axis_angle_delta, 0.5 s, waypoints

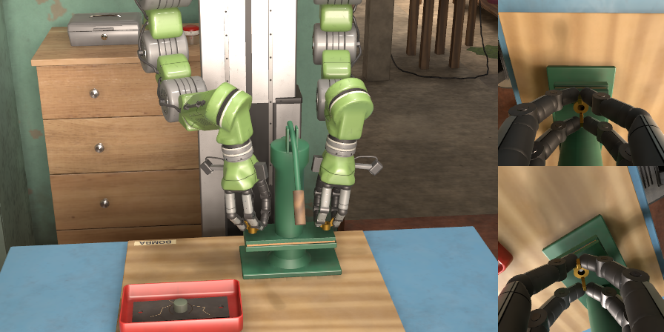R 479 -23 109, 0 17 -99, -88 47 8, 0, tips 19 -10 146, 18 5 145, -18 12 146, -18 -3 145. L 475 129 110, 0 -14 -99, 100 0 0, 0, tips 19 6 145, 18 -9 146, -18 -6 146, -18 9 147. Base. Camera 1903 -97 864, -91 4 -40, 5 100 -1

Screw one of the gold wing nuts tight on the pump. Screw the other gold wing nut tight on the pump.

right position: -0.1 -0.1 0.2; rotation: 0.08 0.22 -0.97 59.8; thumb: 0.0 0.8 -0.3; index: 0.0 -1.1 -0.5; middle: 0.0 -1.1 -0.4; ring: 0.0 1.0 -0.5
left position: -0.1 0.1 0.2; rotation: -0.09 -0.19 -0.98 59.6; gripper: 0.0; thumb: 0.0 -0.8 -0.3; index: 0.0 1.0 -0.3; middle: 0.0 1.0 -0.5; ring: 0.0 -1.4 -0.6
